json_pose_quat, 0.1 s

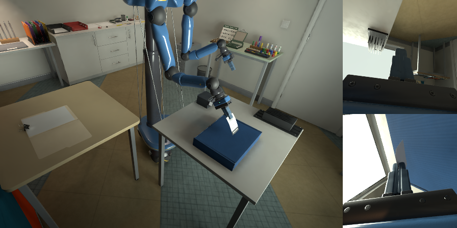R 689 -303 190, 69 -12 -71, -70 12 -71, 0. L 504 266 251, 64 -1 -77, 1 100 0, 0. Base. Camera 854 -1239 856, -42 68 -60, 83 55 5
{"right": {"position": [0.689, -0.303, 0.190], "rotation": [0.245, -0.593, 0.709, -0.293], "gripper": 0.000}, "left": {"position": [0.504, 0.266, 0.251], "rotation": [0.342, 0.004, 0.940, -0.001], "gripper": 0.000}, "base": [0.000, 0.000, 0.000]}

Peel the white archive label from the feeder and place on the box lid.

{"right": {"position": [0.690, -0.304, 0.189], "rotation": [0.245, -0.593, 0.709, -0.292]}, "left": {"position": [0.515, 0.217, 0.241], "rotation": [0.351, 0.013, 0.936, -0.004]}}
